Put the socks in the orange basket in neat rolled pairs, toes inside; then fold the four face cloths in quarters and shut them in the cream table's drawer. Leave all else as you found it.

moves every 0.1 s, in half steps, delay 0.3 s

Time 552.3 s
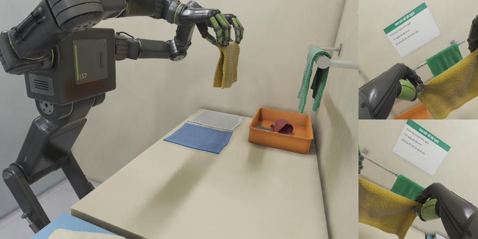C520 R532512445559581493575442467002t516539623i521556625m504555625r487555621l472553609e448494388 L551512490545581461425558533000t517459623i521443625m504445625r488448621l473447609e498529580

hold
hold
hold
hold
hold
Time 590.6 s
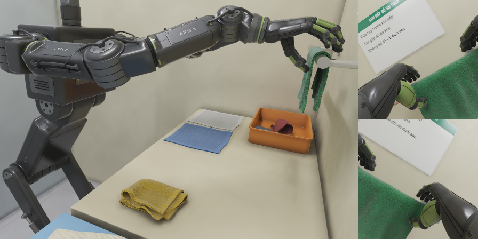C520 R582514403571570488565429472058t515510625i521583625m504583625r487583622l473585609e461523397 L601515445557570456435571529058t515490625i521417625m504417626r488416622l473414609e513520532

Rt500509500i500495500m500495500l500496500 Lt500496500i500505500r500505500l500504500
Rt500504500i500496500m500496500l500496500 Lt500496500i500505500m500505499r500504500l500504500
Rt500502499i500498500m500499500r500495499l500493500 Lt500498499i500503499r500507499l500507500
Rt501507498i500495499m500497499r500494499l500492500 Lt501492498i500506499m500505498r500508499l500507500
Rt501512497i499493498m500495498 Lt501488497i499508498m500507498l500505500
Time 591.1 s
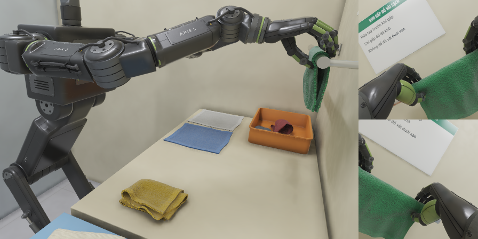C520 R582514403571570489565429472029t515524625i521568626m504568625r487567622l473571610e461523397 L602514445557570456435571528030t515476625i521431626m504430627r488431622l473429609e513520532

Rt501514497i499492498 Lt501487497r500503499
Lr500504499
Li500508498
Lr501504499
hold
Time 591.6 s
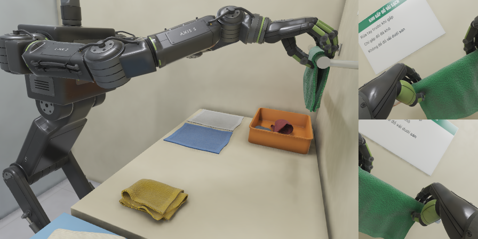C520 R582514403571570488565429473028t515524625i521567625m504567625r487564622l473563609e461523397 L602514445557570456436571529028t515475624i521433626m504431626r487433622l472437609e513520532

hold
hold
hold
hold
hold
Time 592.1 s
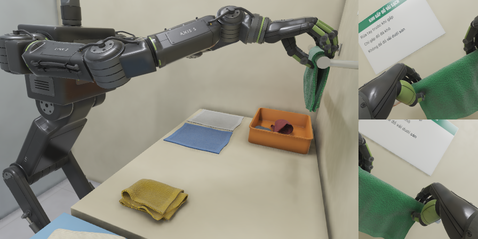C520 R582514403571570488565429473028t515524625i521567625m504567625r487564622l473563609e461523397 L602514445557570456436571529028t515475624i521433626m504431626r488433622l472437609e513520532

hold
hold
hold
hold
hold
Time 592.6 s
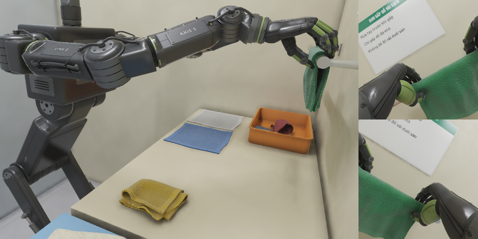C520 R582514403571570488565429473028t515524625i521567625m504567625r487564622l473563609e461523397 L602514445557570456436571529028t515475624i521433626m504431626r488433622l472437609e513520532

hold
hold
hold
hold
R494496501 L494496501
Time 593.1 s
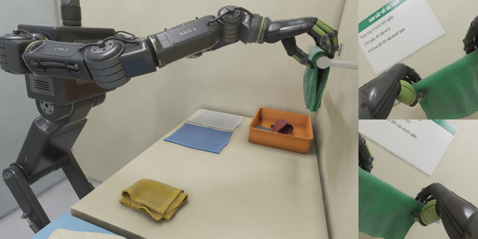C520 R582514403571570488565429473028t515524625i521567625m504567625r487564622l473563609e461523397 L602514445557570456436571529028t515475624i521433626m504431626r488433622l472437609e513520532

R490494502 L492494501
R488492503 L490492502
R488490503 L488490503
R486488504 L486488504
R485486505 L486488504
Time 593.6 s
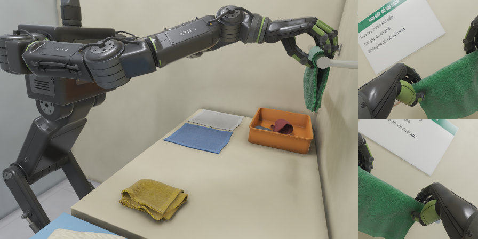C520 R582514403571570488565429473028t515525625i521567625m504568625r487565622l473563609e461523397 L602514445557570456435571529028t515475624i521433626m504431626r488433622l472437609e513520532

R486488504r501497499 L488492503r500503499l500501500
R494494501 L494496501
R499500498t500508498m500496499l500499500 Lt500494499i500503500m500504499l500501500
Ri500497500m500497500 L501500497i500502500l500501500
R499502498 L499500498t500496499l500502500
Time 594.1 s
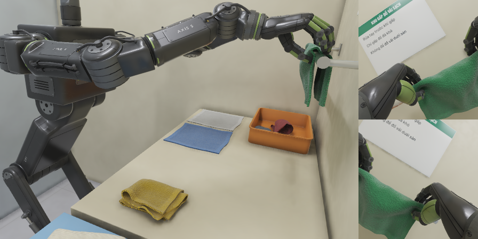C520 R580512404571569488565429473016t516533623i520562624m504565624r487562621l473563609e460523396 L599512446557569456436571528014t516466622i521439624m504435625r488436621l472438609e513519533

R499500498t500505499m500497500l500499500 L497500499t500495499i500503499m500504499l500502500
Rt500505499i500497499l500498500
R497500499t500505499i500497499m500497500 L497498499
Rt500505499i500497499 L497498499t500496499l500501500
R497500497l500499500 L496498500m500504499
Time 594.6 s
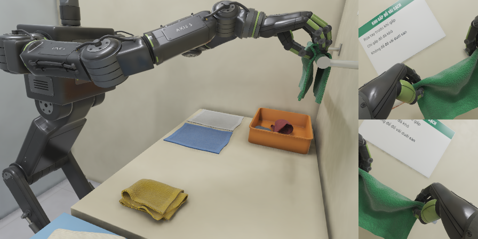C520 R580511404571570488565429472011t516535622i520560625m504563625r488562621l472561609e460523396 L599511446557570456435571528009t516463622i521441624m504437625r488437621l472440609e513519533

Rt500504499i500497500m500497499l500499500 L496498500i500503500
R496500500t500504499l500499500 L496498500l500501500
R496498500t500504499m500497499l500499500 L496496500t500497499
R496498500t500505499i500497499m500497500l500498500 Lt500496499i500503499m500504499l500501500
L494496501l500501500
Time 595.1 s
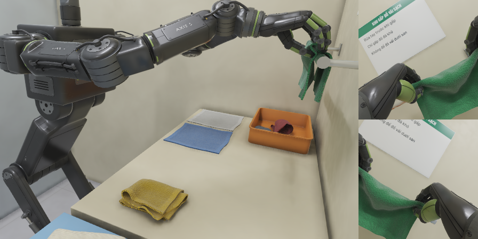C520 R579511404571570488565429472007t516538622i521558624m504561625r488561621l472559609e460523395 L599511446557570456435571529006t516462622i521442624m504439625r488437621l472441609e513519533

R494496501m501497499
Rt500505499i500496499m501496499l500499500 L494496501l500501500
Lt500496499i500503499
R494496501 L494496501
Rt500506498i500495499m500497499l500499500 L494494501
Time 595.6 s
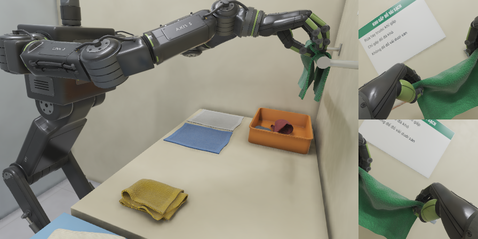C520 R579511404571570488565429472005t516539623i521558625m504560625r488561621l472557609e460523395 L598511446557570456435571528004t516461622i521442624m504441624r488437621l472443609e513519534

R494496501m500497499 Li499504499m501502500
R494494501m500497499l500499500 L494494501t500496499l500501500
Lm500502500
R494494501i500495498m500497499l500499500 L494494501t500495499i500504499
hold
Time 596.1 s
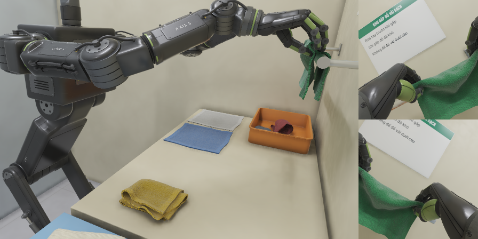C520 R578511405571570488565429472004t516539623i521557625m504558625r488561621l472556609e459523395 L598510446557570456435571528004t516461622i521443624m504442625r488437621l472443609e513519534

R494494501 L494494501m500502499l501501500
Lt500494498i500505498m500503499
R494496501 L494496501l500501500
R494496501 L494496501
R494496501 L494496501
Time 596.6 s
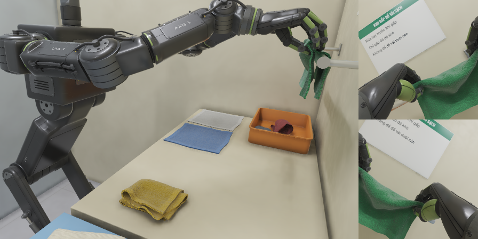C520 R578510405571570488565429472003t516539623i521557625m504557625r488561621l472555609e459522394 L597509447557570456435571528003t516461623i521442625m504443625r488437621l472445609e513519535

R494494501 L494494501
L494494501
R494496501
R494496501 L494496501
R494496501 L494494501
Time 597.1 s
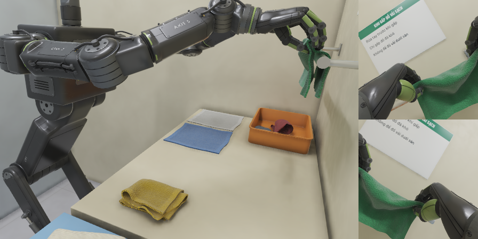C520 R577509405571570488565429472003t516539623i522557625m504557625r488561621l472555609e459522394 L597509447557570456435571528002t516460623i521443625m504443625r488437621l472445609e513518535

R494494501 L492494501
R492492501 L492492501
R490490502 L492492501
L492492501
hold
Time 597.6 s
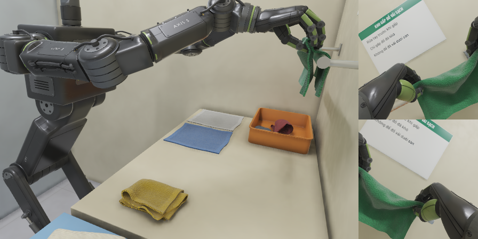C520 R577509405571570488565429472003t516539623i522557625m504557625r488561621l472555609e459522394 L596508447557570456435571528002t516460623i521443625m504443625r488437621l472445609e513518536

hold
hold
R496498500
hold
hold
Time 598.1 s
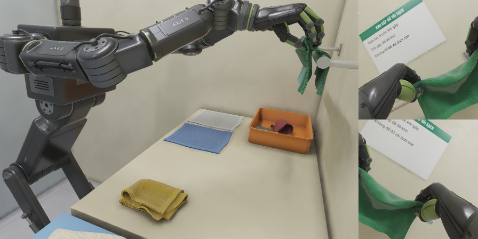C520 R576508406571570488565429472003t516539623i522557625m504557625r488561621l472555609e459522393 L595507448557570456435571528002t516460623i521443625m504443625r488437621l472445609e513518536

hold
hold
hold
hold
R496494500 L496494500
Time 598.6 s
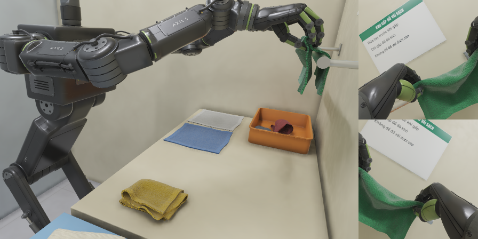C520 R576508406571570488565429472003t516539623i522557625m504557625r488561621l472555609e459522393 L595507447557570456435571528002t516460623i521443625m504443625r488437621l472445609e513518536

R496490500t500511496i499492497m500497499r500499500 L496490500t501490497i499508498m500503499r500501500
R496484500t500512496 L496484502t501489496
R493478499r500499500 L495478502m501504499r500501500l500501500
R491470500i499491497m500496499r500499500 L491470504t501488496i500509497r500501500
R488464499 L489466505e496480500
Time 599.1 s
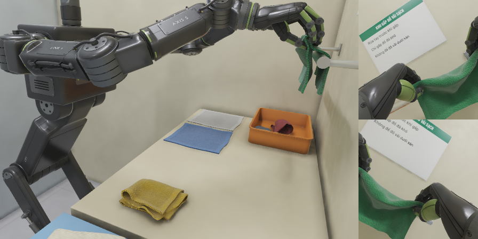C520 R576507406571570488565429472003t516539623i521557625m504557625r488561621l472555609e459522394 L595507448557570456435571528002t516460623i521443625m504444625r488437621l472445609e513518536

R487460499t501512495r500499500l501499500 L485462507i500509497m500504498r500501500l500501500e497476499
R483454501r500499500 L483458510t501487495e496478502
R476450506m500496498 L473450514m500505498r500501500
R465450511r500499500e493474494 L464450518
R454454514e489478485 L454452520r500501500
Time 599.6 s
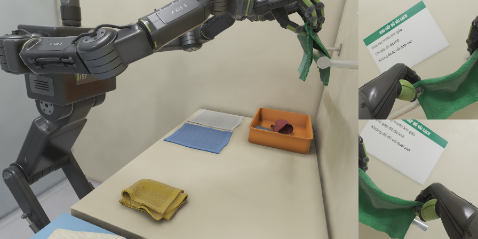C520 R574498406571570488565429472002t516540623i521557625m504556625r488560621l472554610e459517394 L594499449557570456435571528001t516460623i521443625m504444625r488439621l472447609e513513537

R445462518r500499500e487484480 L449464523i499510497
R443484519501502502500 L444482523501500502500r500501500
R444502521502500504500r500499500 L442502522502500504500l501501500
R444520521 L442520522t501486495r500501500
R444528521502500504500r500499500 L445530520503500503500m500505498
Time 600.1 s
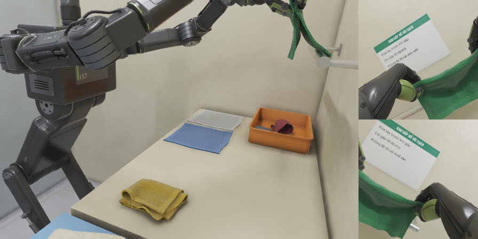C520 R564487409571570488565429472002t516540623i521557625m504556625r488558621l473554609e456512391 L583488454557570456435571528001t516460623i521444626m504445625r488440621l472447609e511508542

R452534519502500505500 L453534517502500505500r500501500
R461538515503500507500r500499500 L460536513503500507500i499510496
R468544512503500507500 L468544512503500507500r500501500l500501500e495512524
R472550510503500507500r500499500 L472550510503500507500e495514524
R474556510504500509500 L474556510503500507500r500501500e496522521
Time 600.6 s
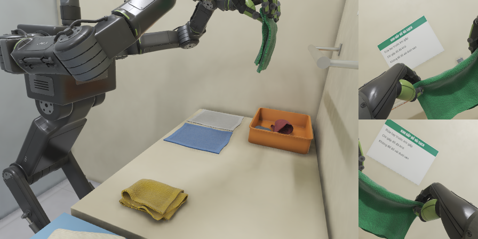C520 R549495415568573489568432471002t516540623i521557625m504556625r488557621l473554609e451518383 L569496460554573458432567529001t516461623i521444626m504445625r488441621l473448609e510513554

R477562508504500509500r500499500 L477560508503500507500e497522517
R479564507503500507500 L477562508504500509500r500501500
R479564507503500507500r500499500e488532488 L479562507506500508500
R479560507503500507500i500491497e489528490 L479558507505500506500r500501500
R479558507502500505500r500499500e490528491 L479558507502500505500
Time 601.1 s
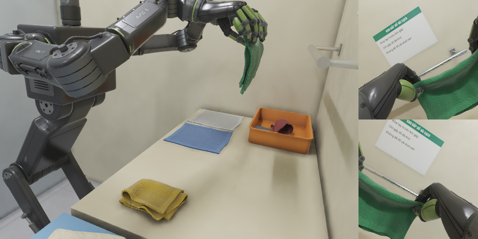C520 R543512418563577492572438469002t516539623i521557625m504556625r488556621l473554609e449527379 L563512463549578460428562531001t515461623i520444625m504445625r488443621l473449609e508518560

R479560507502500505500 L479562507502500505500
R479556507502500505500r500499500 L480556509502500504500r500501500
R479560507 L479558507502500504500
R481560506500500504500i499491497r500499500 L481558506502500504500
R481560506502500505500 L481558506502502505500r500501500
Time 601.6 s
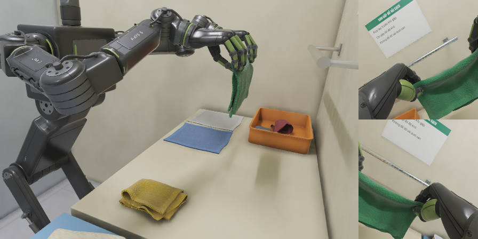C520 R538526420559581494575443467002t516539623i521557625m504556624r488554621l473554609e446533377 L558527465545581462425557532001t515461623i520444625m504445625r488443621l473449609e507523564

R483558506502500505500r500499500 L483558506
R483558506502500504500t501514495e484528494 L483558506502500504500
R483560506502500504500r500499500e484526494 L483560506502498504500r500501500
R485560505502500504500l500499500 L485558505502500504500
R486562504502500504500r500499500 L486560504502500504500e494520507
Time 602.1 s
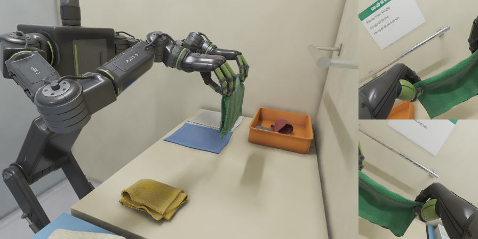C520 R534545422555583495577447466002t516539623i521556625m504555624r488553621l473554609e442544376 L553545467541583463423554534001t515461624i520444625m504445625r488445621l473449609e505531569

R486560504 L488558503r500501500e494518507
R486560504501500502500r500499500 L488560503501500502500
R488558503 L488558503
R490558502r500499500 L490556502r500501500
R492552501 L492550501
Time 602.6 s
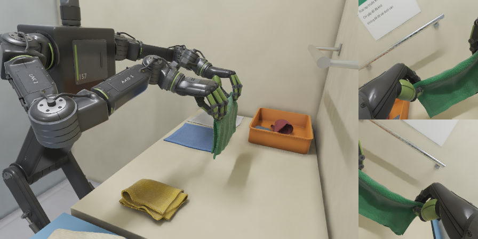C520 R530561423553585496579449466002t516539623i521556625m504555624r488552621l473553609e437553375 L550562468539585464421551534001t515461624i520444625m504445625r488446621l473449609e503537571

R492546501501500502500r500499500e487520499 L493544503501500502500
R492540501e491512500 L493538503r500501500
R494532501r500499500 L494532501
R496526500 L496526500
R496518500r500499499 L496518500r500501500
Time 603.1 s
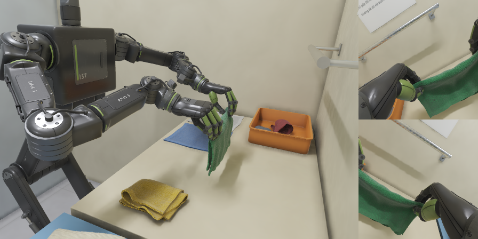C520 R529574424552585496579450465002t516539623i521556625m504555624r488551621l473553609e434559376 L548574469538585464421550535001t515461624i520444625m504445625r488447621l473449609e501543571

R496512502 L496512500
R498506501r500499500 L497506499
Lr500501500
hold
hold
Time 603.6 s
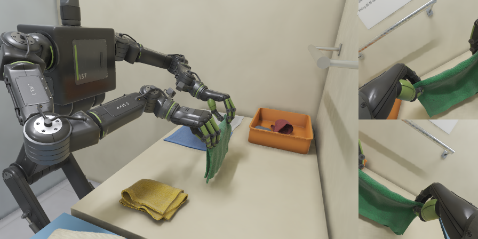C520 R528581424552585496579450465002t516539623i521556625m504555624r488549620l473553609e432562376 L548581469538585464421550535001t515461624i520444625m504445625r488449621l473449609e500547571

Lr500501499
hold
hold
R497498499
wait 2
R496500500 L496500502
R494502501 L495502502
R490506502 L490506502
R486510504499500498500 L486510504499500498500
R481516506 L483514506
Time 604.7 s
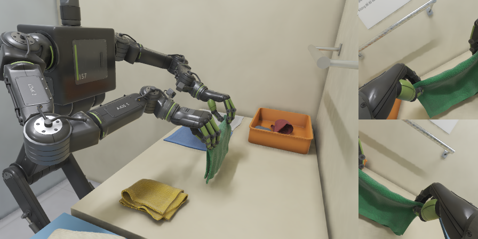C520 R528581424552585496579450465002t516539623i521556625m504555624r488549621l473553609e432562376 L548581469538585464421550535001t515461624i520444625m504445625r488450620l473449609e500547572

R477518508499500498500 L479516507499500498500e494506507
R474520510499500498500 L474518510499500498500e493506508
R472520510498500496500 L470520511498500496500e489510509
R471520513498500496500 L468520512498500496500
R468520512498500496500 L469520514498498496500
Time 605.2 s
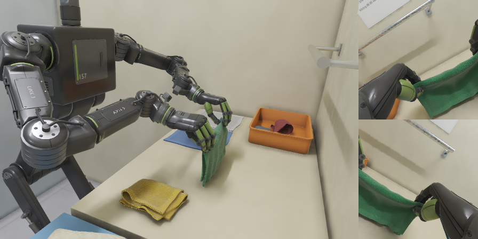C520 R525585426553585496579449466002t516539623i521556625m504555624r488549621l473553609e430565377 L544585471539585464421551534001t515461624i520444625m504445625r488450620l473449609e499548573

R466520513498500496500 L469520514498500496500
R468520512498500496500 L468520512498500496500
R469522514498498496500e485514500 L470520511498500496500
R470522511498500496500e485512500 L470520511498500496500
R470522511498500495500e484516503 L470520511498500495500
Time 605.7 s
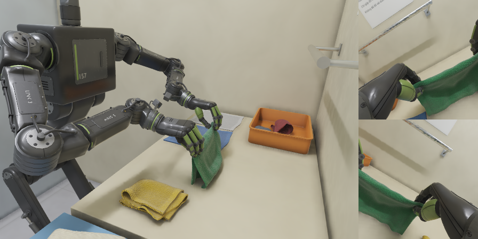C520 R516591429556583495577446466002t516539623i521557625m504555624r488549621l473553609e424571377 L536591474542583462423554534001t515461624i520444625m504445625r488450620l473449609e494552577

R471522513 L471522513
R470524511498500496500 L471524513498500496500
R470522511498500495500i500490497 L470522511498500495500
R470524511 L472524510498500495500
R470524511498500496500m500496499 L472524510498500496500
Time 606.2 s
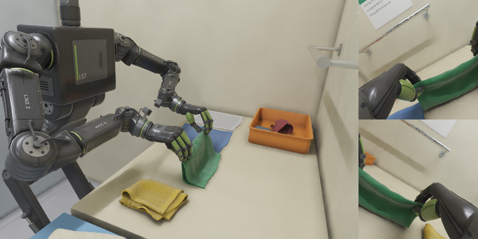C520 R509597433559580494575442467002t516539623i521557625m504555624r488549621l473553609e420575378 L528597478545580461425558533001t515461623i520444625m504445625r488450620l473449609e490556580

R472524510498500495500 L472524510498500496500
R473526512498500495500r500499500 L472524510498500495500e490512502
R473526512498500495500t500515495m501496498l500499500 L472524510498500495500e491512500
R472526510498500495500 L472524510498500495500
R472524510498500495500i498490496e485510507 L472526510498500495500r500499500
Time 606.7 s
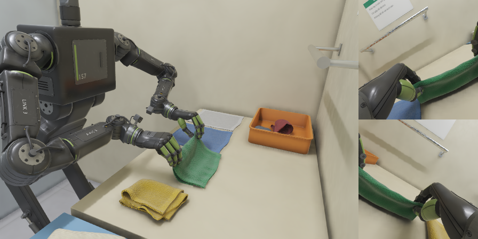C520 R502604436563578492572438469002t517539623i522556626m504555625r488549621l473553609e414580380 L521604481548578460428561532001t515461623i520444625m504445625r488450620l473449609e486560581

R472524510m500495498e487508506 L473524512
R474522511498500496500i499489496e487510506 L476520511500498496500
R475520509498500496500 L477518508
R481516506 L481516506499500498500
R485512505499500498500 L485512505
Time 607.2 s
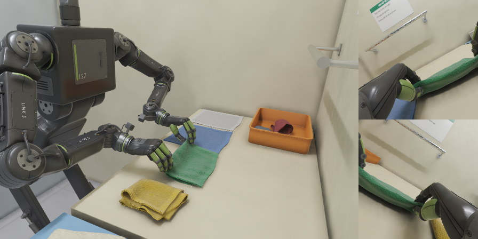C520 R495611439566575490570435470001t516540624i521557626m504555625r488548621l473552609e410584382 L514611484552575458430565530001t516461623i520444625m504445625r488449620l473449609e483564582

R489508505 L489508505499500498500
L493502503
R496500500 L496500500
hold
hold
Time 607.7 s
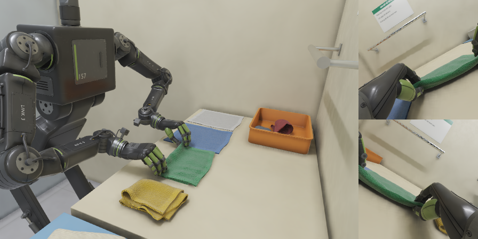C520 R491614440567573490568433470001t516540624i521557626m504555625r488548621l473552609e408585384 L511615485553573458432567530001t516460623i520444626m504445625r488449620l473449609e481566582

hold
hold
R500498500
hold
R500498500
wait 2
R501494497t500512495i499490496m500496498r500501500l499501500 L500494500t501488496i500508497m500503499r500498501l499498500
R501490497t499503498i499498498m500502499r500508501l499506500 L502490499t500497499i500501499m500497500r500492501l498492500
R502490499t499492500i500506499m500509500r500517501l499515500 L502490499t500508501i501493500m500491500r500491500l499488500
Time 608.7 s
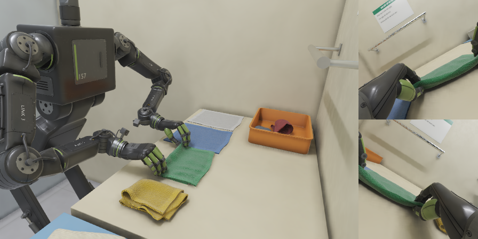C520 R491615441567573490568433470001t516540624i521557626m504555625r488548621l473552609e408585384 L510615485553573458432567530001t516460623i520444626m504445625r488449620l473449609e481566582

R502492499499500498500t499488501i500509500m500510500r500513500l500512500 L501492497t499512501i500491500m500490500r500488500l501489500
Rt499487501i500509500m500509500r500509500 L501494497t499513501i500491500m500492500r500491501l501491500
R499494498t499493501i500505500m500504500r500505500l501505500 L499494498t500507500i500495500l501494500
Rt500498500i500501500 Lt500502500i500499500m500499500
hold
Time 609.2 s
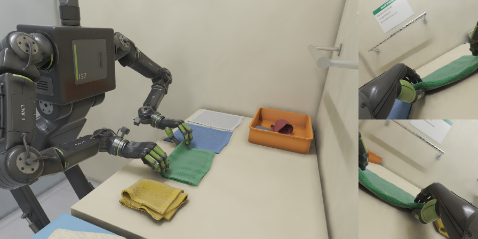C520 R492613440567573489568433470021t515529624i521565625m504566625r488564621l472565609e408585383 L511613485553573458432567530021t515471624i521435626m504435625r488435621l472435609e481566582

R494500501t500501500 L493498503
R490500502 L487498506
R485498507 L475498509
R480496509 L466496513
R473496512 L464490514
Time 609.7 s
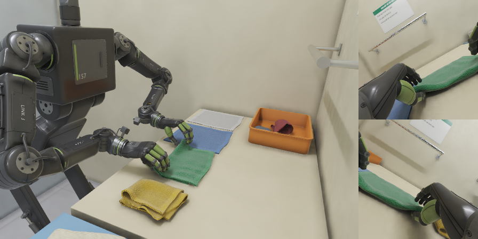C520 R491613440568573489568433470025t515527624i521566625m504567625r488567622l473569610e408585383 L510613486553573458432567530025t515473624i521434625m504433625r488434622l473432609e481565583

R470496511e492504501 L469480514
R474492510e496502500 L475460509500502500500
R477486508 L486444504503506503500
R482468508 L498448495510514507500
R486454504501498502500 L503464483513520510500
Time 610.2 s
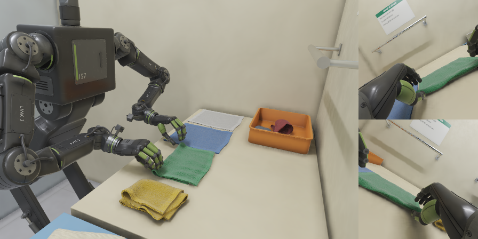C520 R485612443568573489568433470024t515527624i521566625m504567625r488567622l473569609e406586384 L502608489553573458432567530025t515473624i521434625m504433625r488434622l473432609e478564586

R493454499500496504500 L507474473514524511500
R497462493500494509500 L509478465514524511500e527464497
R500468485500492511500 L509482461514524511500
R500470476501492513500 L510484458515524513500
R499472468502492514500e500458456 L510488458515524513500
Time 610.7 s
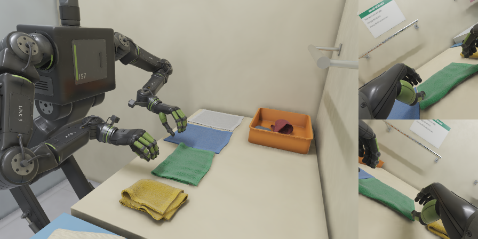C520 R482602444565575491571435472024t515527624i521566625m504567625r488567622l473569610e406585382 L503599484539582458433556548025t515473624i521434625m504433625r488434622l473432609e483554589

R496474462502492514500e496450451 L506490460514524511500
R496474456501490513500 L503494462514526507500
R495476454499490513500 L502496464515526504500
R497478453499492513500 L501498467516526502500
R497480453501492513500 L501498467515528500500
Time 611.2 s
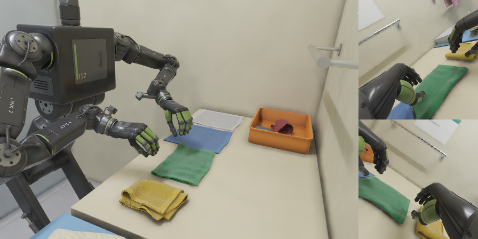C520 R482596435556583497581445478024t515527624i521566625m504567625r488567622l473569609e404573371 L505597474521590463442542569025t515473624i521434625m504433625r488434622l473432609e491548583

R497482455502490514500 L501498467513528501500
R499482459502490514500 L499498468513526501500
R500484461499490512500 L498498466513526501500
R499486463498490510500 L500498465515526500500
R500486465498488510500 L498498466515528500500e536452449
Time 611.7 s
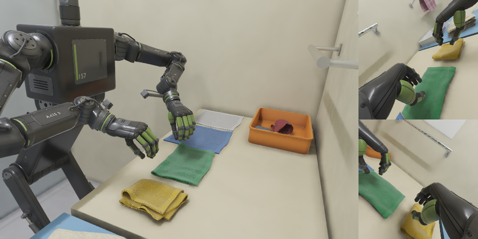C520 R481592425546589501588455485024t515527624i521566625m504567625r488567622l473569610e398560362 L506597466513595470459532585025t515473624i521434625m504433625r488434622l473432609e498544576

R502486466498488510500 L496500467513528501500e533448441
R502486466496488511500 L498500466513526501500
R503488468496488511500 L496500467513526501500
R503488468498488510500 L496500467514526502500
R503490468498488510500 L493500466516526502500
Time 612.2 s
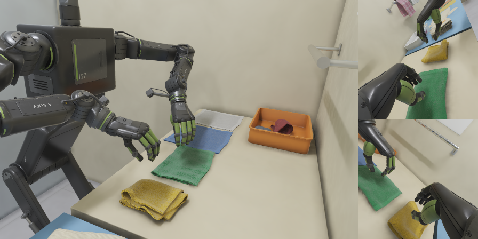C520 R481589415536593504593464496024t515527624i521566625m504567625r488567622l473569610e391547356 L505598456506598481482520596025t515473624i521434625m504433625r488434622l473432609e507533563

R503490468496488511500 L495500465515526500500e511444423
R503490468496488511500 L494502468513526501500e506468430
R505490472498488510500 L494502468513526501500e504488439
R506492473498488510500 L493502470512526501500
R505494476497490508500 L490500474509522500500
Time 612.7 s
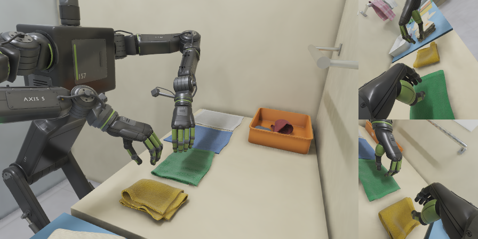C520 R482587405526597504596474509024t515527624i521566625m504567625r488567622l473569610e386537354 L505598446502600494508506600025t515473624i521434625m504433625r488434622l473432609e513516540

R505496482498492505500e504484498 L491502480509518500500
R503496488498494505500 L493500484507514501500
R502496490498496505500 L495500489504510500500
R500498496499496503500 L497500493502508499500
R501498497 L498500496
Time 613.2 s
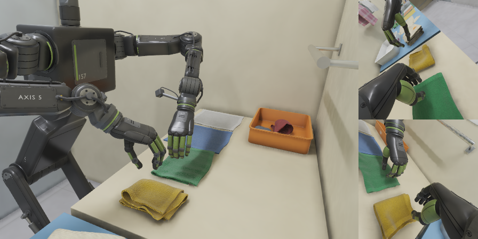C520 R484586398519598504597481518024t515527624i521566625m504567625r488567622l473569610e386533353 L503599439501600503526496596025t515473624i521434625m504433625r488434622l473432609e513519529

L498500501503502501500
hold
L498496501500500500500
hold
L499498503
